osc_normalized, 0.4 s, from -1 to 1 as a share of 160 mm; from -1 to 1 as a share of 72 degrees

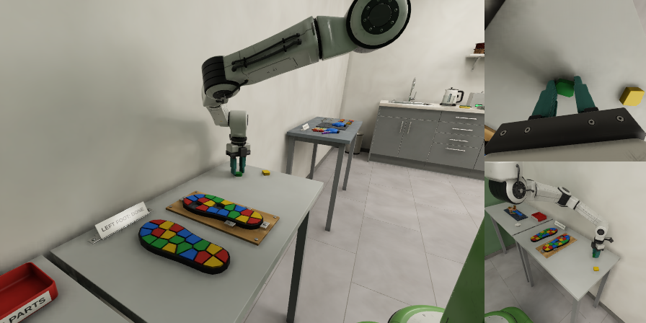R 743 -266 22, 0 0 -100, -59 -80 0, 32. Base. Camera 361 640 414, 35 -88 -33, -92 -38 3

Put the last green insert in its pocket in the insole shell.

[0.001, 0.007, 0.106, 0.001, 0.003, 0.007, 1.00, 0.000, 0.000, 0.000]
